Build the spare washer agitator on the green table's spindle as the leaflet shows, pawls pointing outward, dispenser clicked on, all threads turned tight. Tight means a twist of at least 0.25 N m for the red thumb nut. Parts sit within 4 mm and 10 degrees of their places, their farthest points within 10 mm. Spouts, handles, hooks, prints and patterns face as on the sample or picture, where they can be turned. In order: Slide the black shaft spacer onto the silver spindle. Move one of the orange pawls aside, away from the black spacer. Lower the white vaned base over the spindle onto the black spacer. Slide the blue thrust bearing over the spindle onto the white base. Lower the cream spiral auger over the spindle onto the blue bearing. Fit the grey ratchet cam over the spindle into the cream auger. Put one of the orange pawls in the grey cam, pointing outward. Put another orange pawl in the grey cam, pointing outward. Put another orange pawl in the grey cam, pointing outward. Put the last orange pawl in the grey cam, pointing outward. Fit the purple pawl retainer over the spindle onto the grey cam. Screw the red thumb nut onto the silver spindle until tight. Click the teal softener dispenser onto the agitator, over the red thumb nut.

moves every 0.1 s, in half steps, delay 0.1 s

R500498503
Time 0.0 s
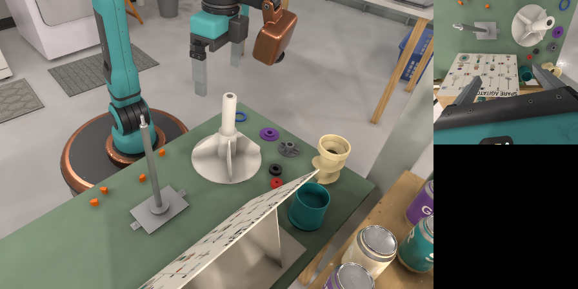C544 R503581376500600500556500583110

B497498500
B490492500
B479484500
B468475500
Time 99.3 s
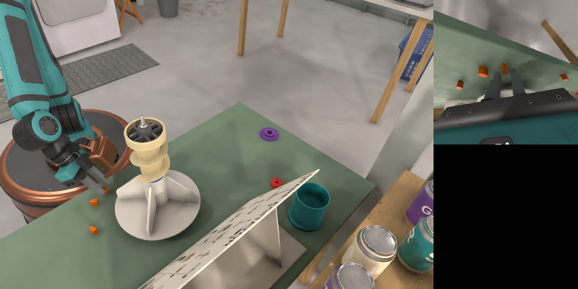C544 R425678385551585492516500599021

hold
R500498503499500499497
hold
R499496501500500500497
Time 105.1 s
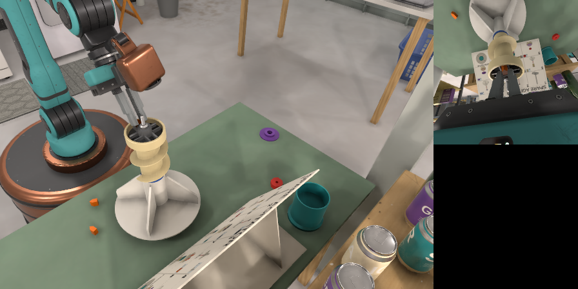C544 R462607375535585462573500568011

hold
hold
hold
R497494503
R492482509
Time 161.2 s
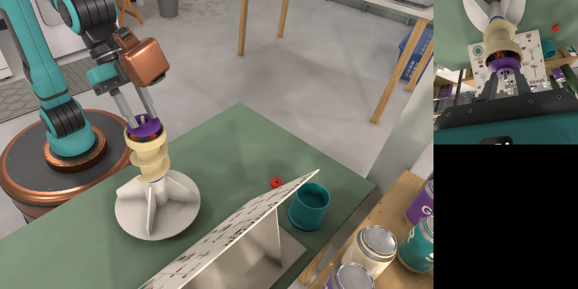C544 R466604370539582459573500569035

hold
hold
R500498503500500500514
hold
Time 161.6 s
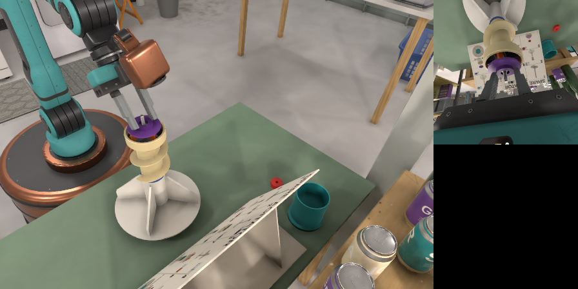C544 R466604370539582459573500569035

hold
hold
R497494503
R490482510
R483464520
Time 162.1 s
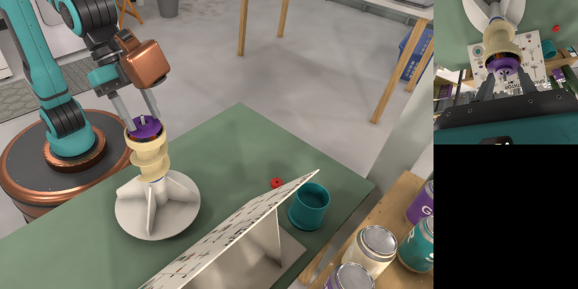C544 R466604371539582459573500569049

R478440537500498500500
R479426553501492501500
R504430568503478503500
R532450576507466507507
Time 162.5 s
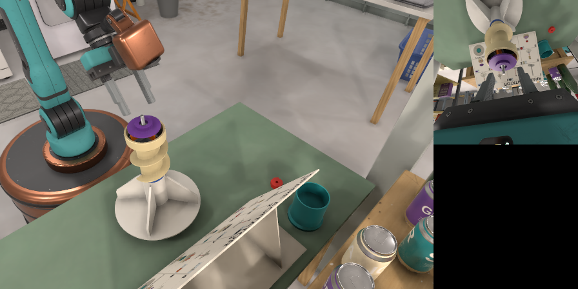C544 R463596376540583460571500570049

R560478573507456510500
R576500568509452511500
R584520560510450513500
R588534550509450514500
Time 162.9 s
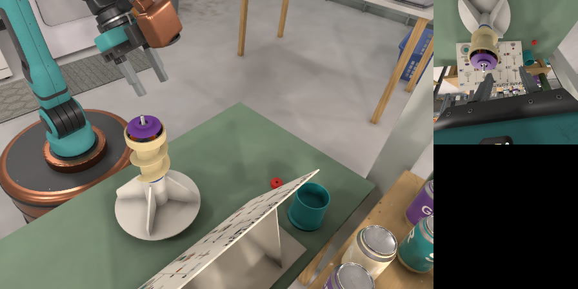C544 R471592387543586472555501584056

R590548540509450514500
R590558531507450515500
R589566526507452515500
R589572520506452517500
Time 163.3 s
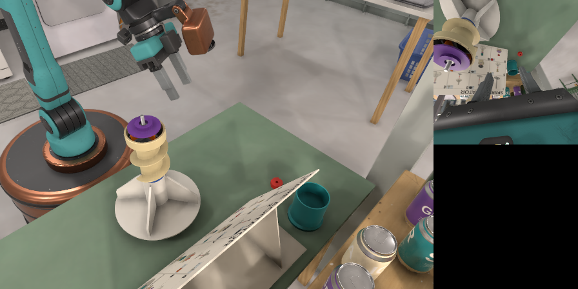C544 R485600393541590486531501595056

R591578516504452515500
R592584511503452517500
R592590509502452518500
R592592503500452520500
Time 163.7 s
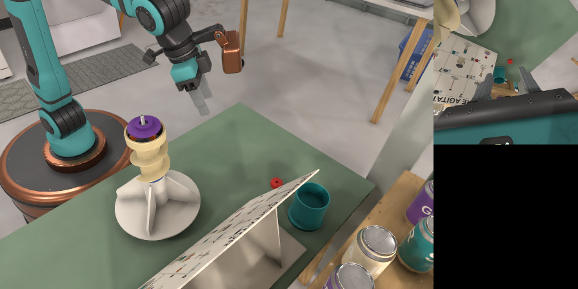C544 R499612395534594498506500600056

R592598500499452518500
R593598499499452518500
R593602496497452517500
R596602496496452518500
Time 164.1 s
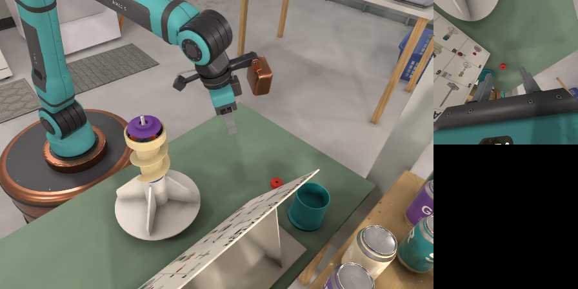C544 R513627395524597504480500598056

R596604493493452518500
R596604493493450518500
R596604493492452517500
R596604493490452516500
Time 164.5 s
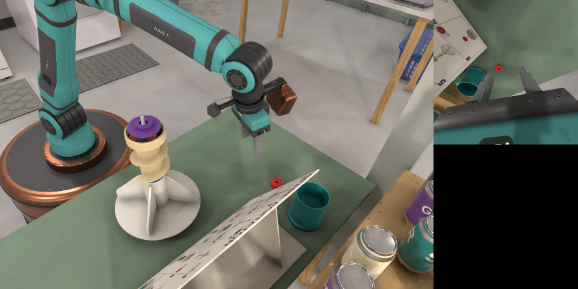C544 R528643394513599506456500590056

R590598493490456516500
R583588492490458513500
R568572493490466510500
R552554495493474507500
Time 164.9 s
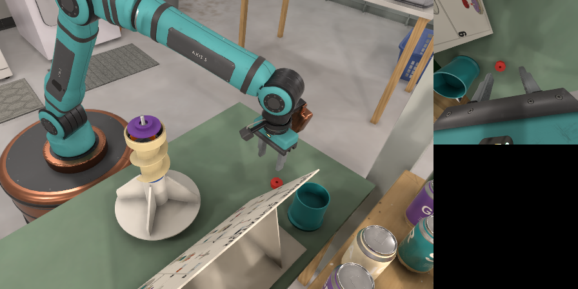C544 R542658393503600503436500577056

R534536497494484506500
R523520497497490503500
R511510500499494501500
R506504500
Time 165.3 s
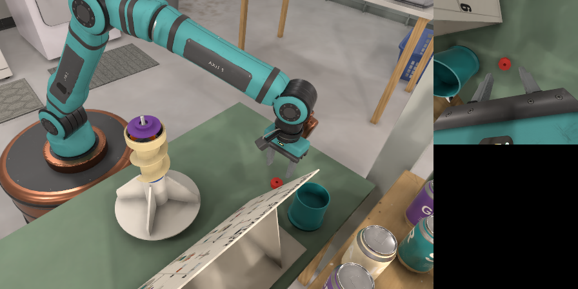C544 R548665393500600500429500570056

hold
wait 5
R497496500
R496496499
hold
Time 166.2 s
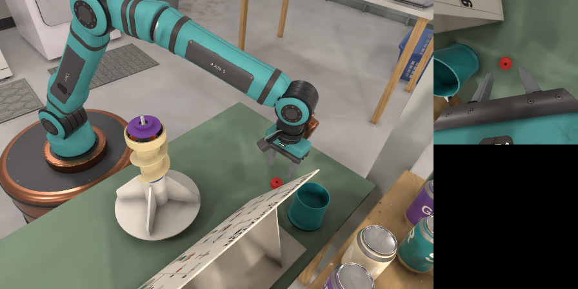C544 R549665393500600500428500570056

hold
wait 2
R499512499
R499528499
R497548497
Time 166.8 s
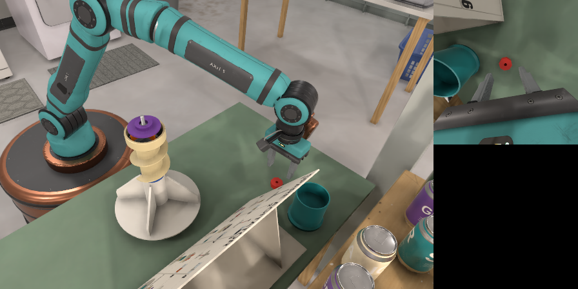C544 R549665392500600500428500570056

R496558499
R496556499
R497548500
R497538500
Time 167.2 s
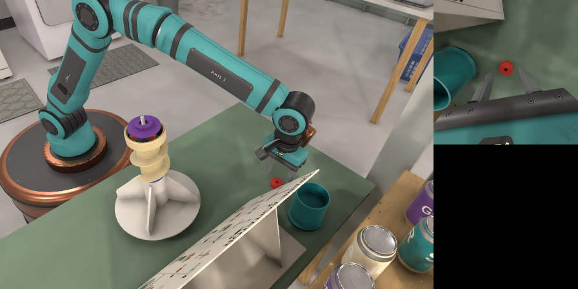C544 R548673392500600500428500570056

R497530500
R497522500
R499516501
hold
